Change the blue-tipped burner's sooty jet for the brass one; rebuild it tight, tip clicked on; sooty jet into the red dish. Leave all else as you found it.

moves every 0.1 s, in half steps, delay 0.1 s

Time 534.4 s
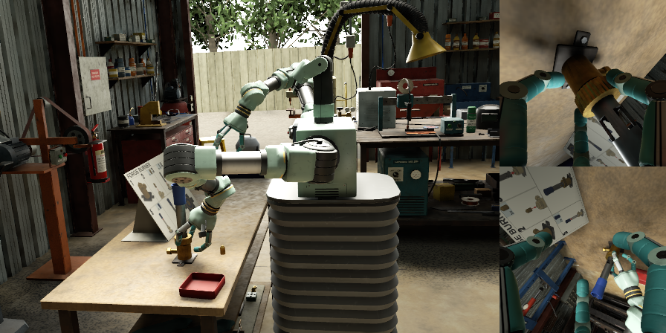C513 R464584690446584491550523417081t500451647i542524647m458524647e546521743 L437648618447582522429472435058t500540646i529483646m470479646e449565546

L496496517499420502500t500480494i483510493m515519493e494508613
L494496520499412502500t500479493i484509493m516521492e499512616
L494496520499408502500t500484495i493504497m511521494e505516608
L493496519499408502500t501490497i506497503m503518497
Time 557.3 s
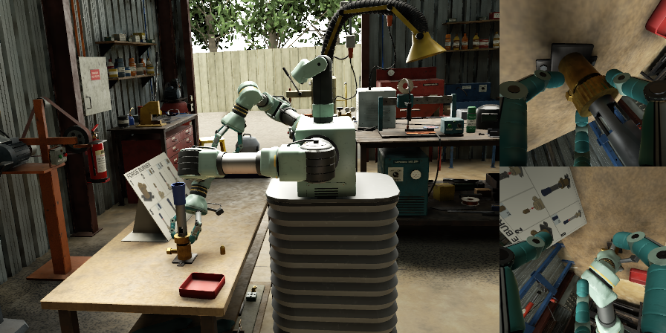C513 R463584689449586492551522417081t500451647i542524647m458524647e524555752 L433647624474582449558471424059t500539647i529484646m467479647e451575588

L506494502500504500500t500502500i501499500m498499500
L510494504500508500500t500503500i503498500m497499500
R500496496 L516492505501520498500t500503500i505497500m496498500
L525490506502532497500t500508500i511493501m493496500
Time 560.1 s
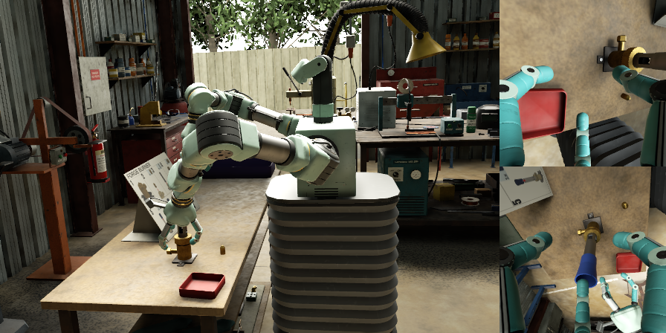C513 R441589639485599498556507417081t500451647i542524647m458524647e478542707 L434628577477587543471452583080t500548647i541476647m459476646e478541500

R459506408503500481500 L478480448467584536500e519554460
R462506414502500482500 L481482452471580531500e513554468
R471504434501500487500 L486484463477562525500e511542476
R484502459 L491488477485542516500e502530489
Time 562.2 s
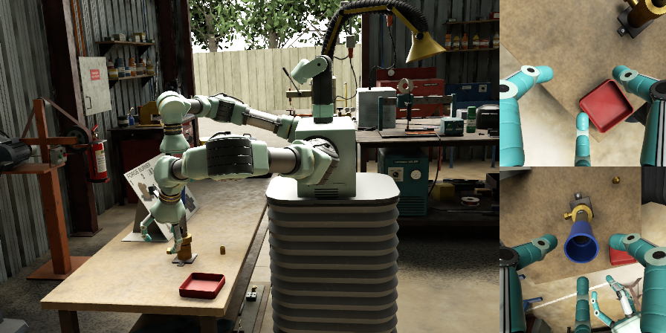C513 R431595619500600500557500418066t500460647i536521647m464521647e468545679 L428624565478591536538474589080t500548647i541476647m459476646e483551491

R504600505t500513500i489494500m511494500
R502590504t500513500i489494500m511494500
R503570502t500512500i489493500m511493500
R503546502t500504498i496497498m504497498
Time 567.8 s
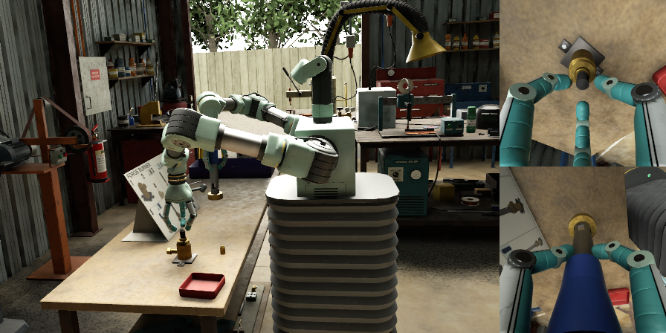C513 R456599682500600500557500418024t500481644i517510644m482510644e499549737 L431635619500600500586499450033t500524647i521488647m478488646e452544560

L504524498t500495500i495502500m504502500
L504514498t500495500i495503500m504502500
L504506498t500495500i496503500m504502500
Lt500495500i495503500m504502500
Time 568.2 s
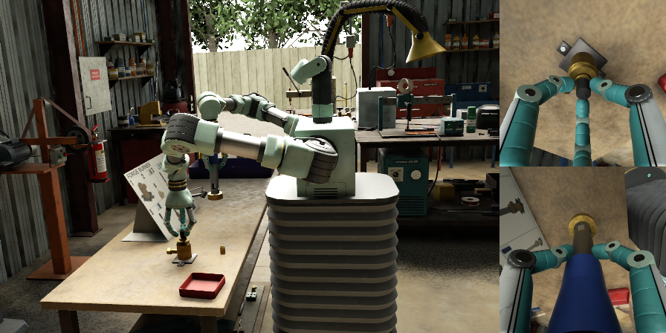C513 R456599682500600500557500418024t500481644i517510644m482510644e499549736 L431640620500600500586499450021t500518647i516491647m483490646e451547560

Lt500497500i495503500m504502500
L502498497502496501500t500501500i495503500m504503500
R502494497 L501498498502494501500i499500499m504503500
L502498497500492500500i500500499m504503500
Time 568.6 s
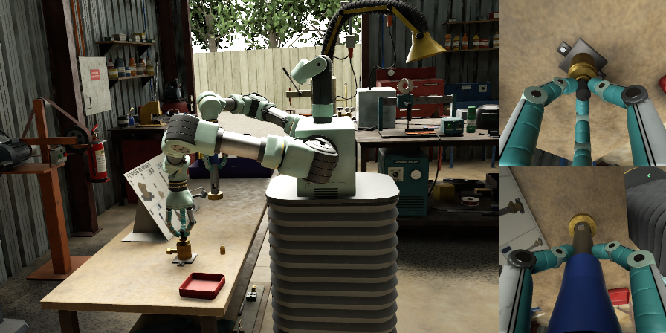C513 R456599682500600500557500418024t500481644i517510644m482510644e499549737 L431640620500600500587500451015t500517647i513493648m487492647e451548560

L502498497500486500500t500492497i491505495m506503496
L504496498500474500500t500486494i485509492m511506492
L504496498500440500500t500486494i483510491m513507492
L504496498500402500500m512508492
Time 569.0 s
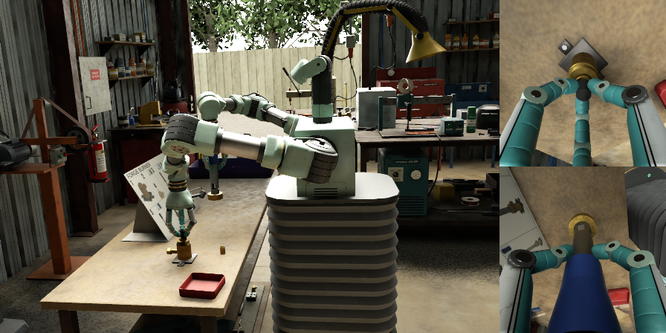C513 R456599682500600500557500418024t500481644i517510644m482510644e499549736 L431640620500600500592500461012t500515647i512493647m489492646e451548560

L502496497500376500500t500487494i483509490m512510492
L503496499500368500500t500486493i479509488m512512491
L502496501500366500500t500484492i477509487m513514490e500502504
L502496501499366502500t500488494i483507490m509510493
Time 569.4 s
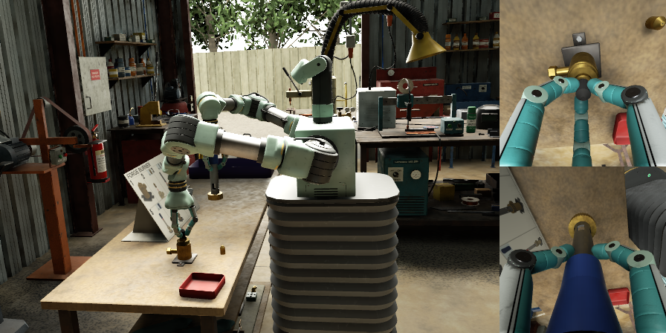C513 R456599682500600500557500418024t500481644i517510644m482510644e499549737 L431640619501600500594499533011t500515647i512494647m490493646e450548560

L503496499499366502500t500486493i484510490m513510491
L504496498499366502500t500485492i484512489m517510489
L504496498502366501500t500483491i483514487m520511487
Ri465478469 L503496499502366501500
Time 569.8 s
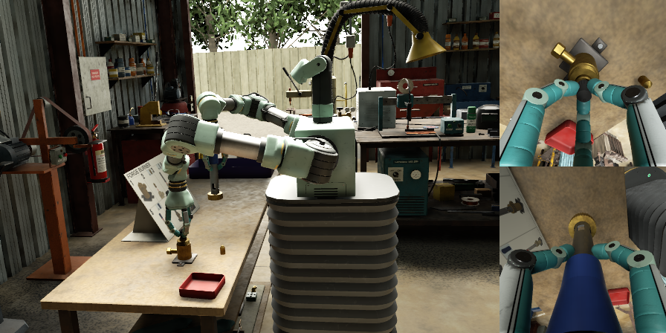C513 R456599682500600500557500418024t500481644i517510644m482510644e499549737 L431640619500600499540500592011t500515646i509492646m488494646e450548560

L501496498500366500500
L501496498500366500500i483515488e498504506
L501496498500366500500
L500496500499366502500
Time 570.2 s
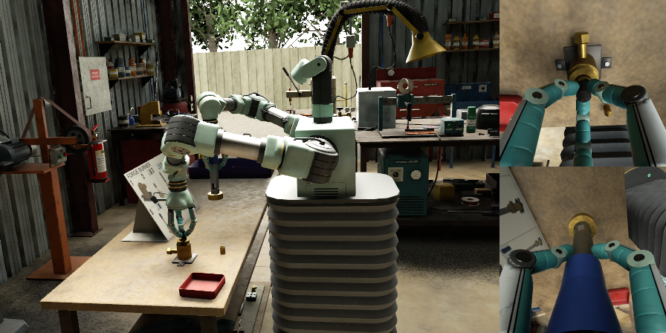C513 R456599682500600500557500418024t500481644i518510644m483510644e499549737 L431640619501600500460500591011t500514646i509492646m488493646e450548560

L500496500499366502500
L500496500500366500500
L498496499502366501500i483516487
L499496497502366501500
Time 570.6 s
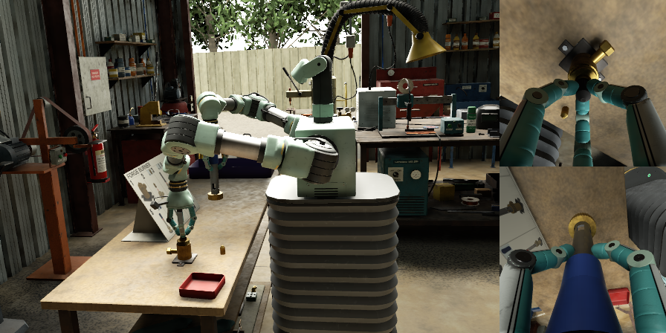C513 R456599682500600500557500418024t500481644i518510644m483510644e499549737 L432640620501600500405501532011t500514646i510492647m488493646e450548560

L499496497499366502500e500500504
L499496497499366502500
L498496499500366500500
L499498497500366500500
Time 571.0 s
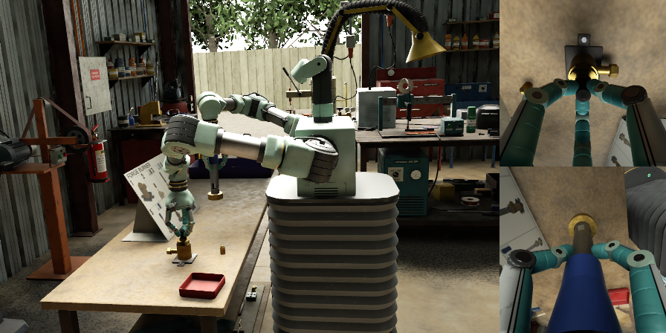C513 R456599682500600500557500418024t500481644i518510644m483510644e499549737 L432640620500600500412500452011t500514646i510492647m489493646e450548560

L498498496500366500500
L498498496499366502500i482516486m518512488
L499498497499366502500e500504504
L500498496499372502500
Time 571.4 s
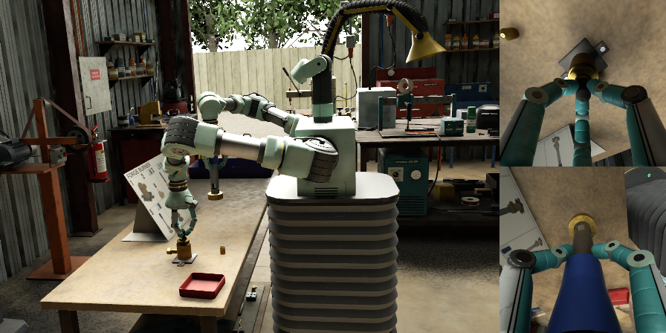C513 R456599682500600500557500418024t500481644i518510644m483510644e499549737 L431640620500600500475500403011t500514646i511493647m489493646e450549560

L500498496500404500500
L500498496500440500500
Ri464480470m535479470 L500498496500466500500
L506498499500476500500e494524494
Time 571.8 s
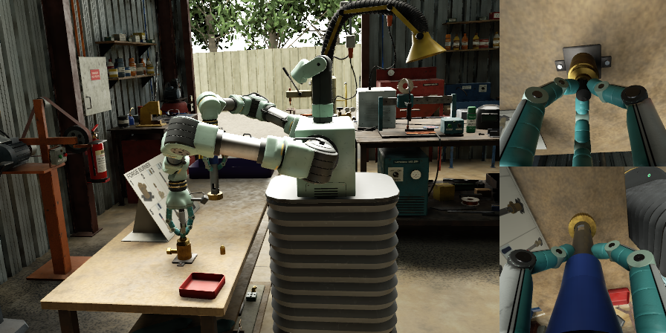C513 R456599682500600500557500418024t500481644i518510644m483510644e499549736 L431640620501600500530500404011t500515646i511493647m489493646e450549560

L507500500500480500500e484584469
L502498497502476501500t500486493i485514489m514510491e481626455
L502498494502474501500t500487493i488513491m512509492e486630463
Re497500498 L502498494500474500500t500485493i486514490m514510491e495608478
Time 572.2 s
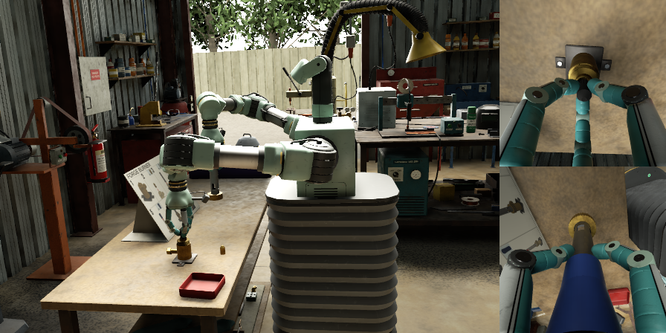C513 R455599682500600500557500418024t500481644i517510644m482510644e499549736 L431640620500600500543500410011t500515647i511494646m489494646e448560555

L503498495500476500500t500483491i483515487m516511489e500596488
L503498495500476500500t500485492i485514489m514510491e502582497
L503498495500476500500t500486493i486513490m512510492e504572500
L503498495500482500500t500484492i484514488m514511490
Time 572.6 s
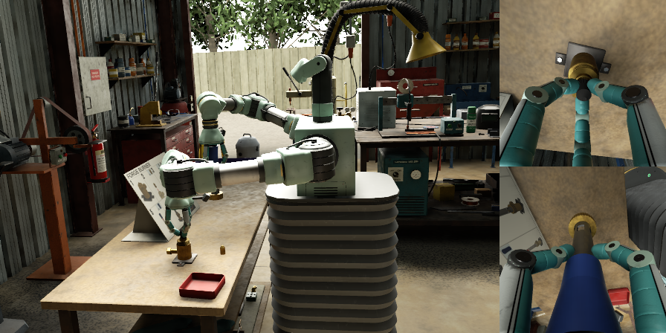C513 R456599682500600500557499418024t500481644i517510644m482510644e499549737 L431640620500600500556500417011t500515646i511494647m489493646e448577551

Lt500486493i486513490m512510492
Lt500484492i484515488m514512490
Lt500483491i482516487m516513489
hold
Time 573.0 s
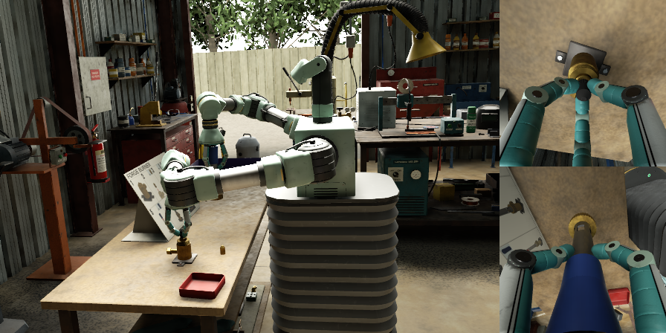C513 R456599682500600500557500418024t500481644i517510644m482510644e499549737 L431640620500600500561500421011t500515646i511494647m489493646e448583551

Lt500484492i483513488m514512490
L503496495500502500500t500493497i492507496m507505496
L503496495500504500500t500501500i501500500m499500500
L503496495500510500500t500502500i502499500m498499500
L503496495499516502500t500503500i502499500m497499500
L503498495500546500500t500504500i503499500m497499500
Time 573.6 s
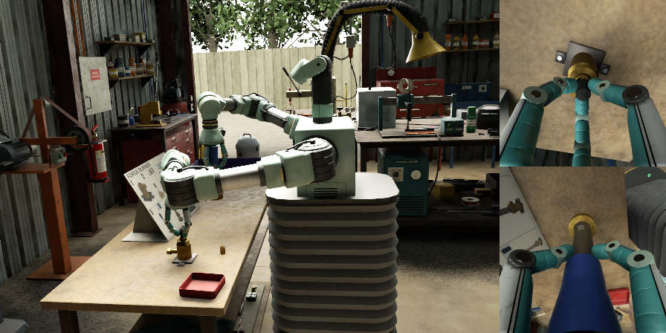C513 R456599682500600500557500418024t500481644i517510644m482510644e499549736 L431640620500600500560500420015t500517647i513492647m488492646e448583551

L504498498500586500500t500502500i502500499
L502498497502618501500i502500499
L503496499502632501500
L504496498500634500500i502499500m499499500
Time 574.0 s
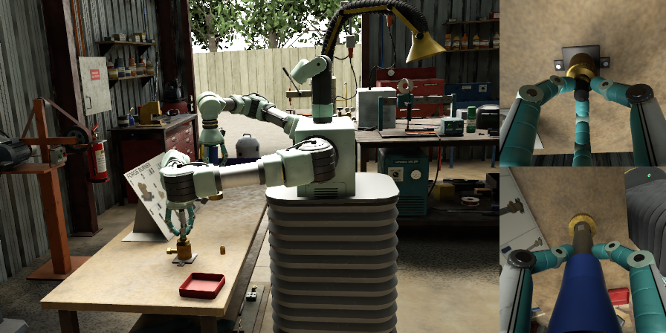C513 R456599682500600500557500418024t500481644i517510644m482510644e499549736 L431640619500600500520500402020t500519647i516491647m485491646e448579551

L503496499500634500500m498499500
L501496498500634500500t500501500i501499500
L502498497500634500500
L502496497502634501500
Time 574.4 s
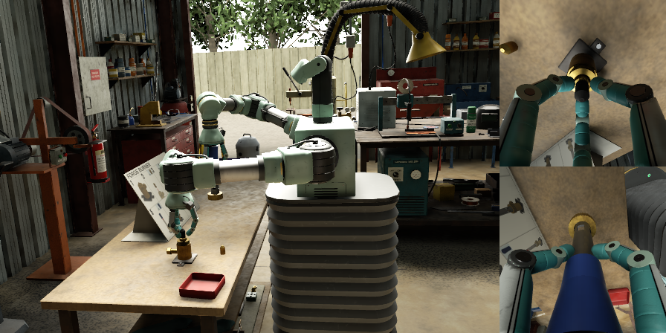C513 R456599682500600500557500418024t500481644i517510644m482510644e499549737 L431640620500600500441500419023t500519647i518490647m484490646e448573552

L504496498502634501500
Ri465478469m536480469 L502496497500634500500
L502498497500634500500
L502498497500636500500
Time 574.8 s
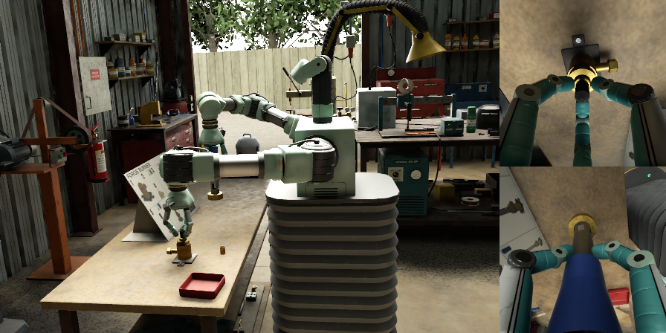C513 R456599682500600500557500418024t500481644i518510644m483510644e499549737 L431640620500600500401500489024t500520647i518490647m483490646e448568552

L503496499500636500500
L504496498500636500500
L502498497500634500500
L502498497503634499500
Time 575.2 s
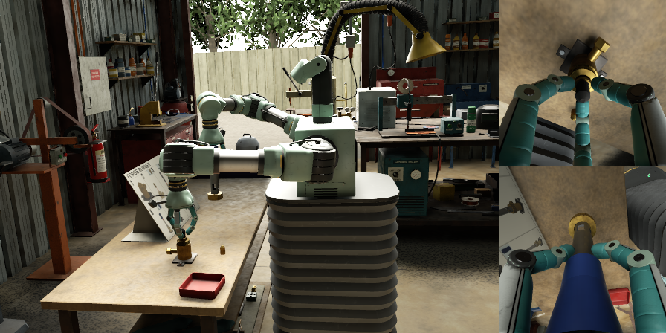C513 R456599682500600500557500418024t500481644i518510644m483510644e499549737 L431640620500600499425500566024t500520647i518490647m483490646e448564553

L502498497503634499500
L502496497500634500500
L504496498500634500500
L504496498500634500500
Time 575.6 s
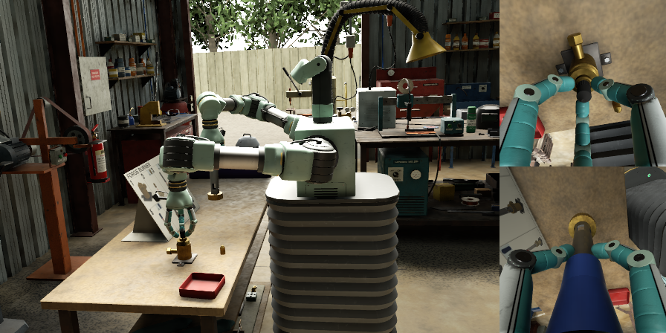C513 R456599682500600500557500418024t500481644i518510644m483510644e499549737 L431640619500600500498500600024t500520647i518490647m483490646e448560554

L501496498502634501500
L501498498502636501500
Ri464480469m535479470 L502498497500636500500
L504498498500634500500
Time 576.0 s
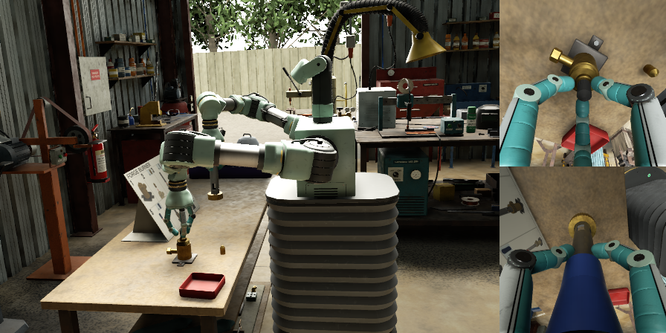C513 R456599682500600500557500418024t500481644i518510644m483510644e499549737 L431640620500600500573500569024t500520647i518490647m483490646e449557555

L502496497500634500500
L504496498500634500500
L502498497500634500500
L504498498500602500500
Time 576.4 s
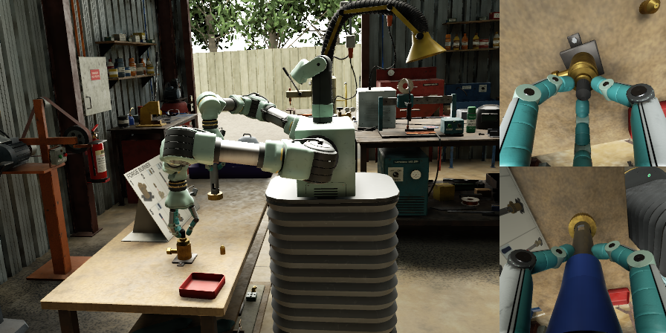C513 R456599682500600500557500418024t500481644i517510644m483510644e499549737 L431640619500600500600500493024t500520647i518490647m483490646e449555556

L502498497500556500500
hold
L502496497500504500500
hold
